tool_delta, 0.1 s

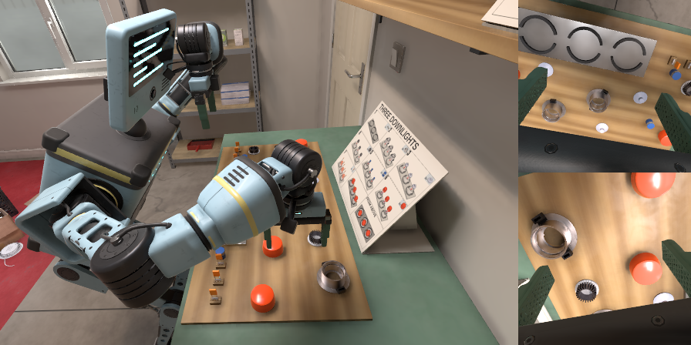R 44 491 425, 0 100 0, -100 0 2, 110. L -173 327 773, 0 100 0, 2 0 100, 110. Base. Camera 643, -5 57 82, 100 8 0

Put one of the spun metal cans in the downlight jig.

R500489508500500500470 L495501504500500500470
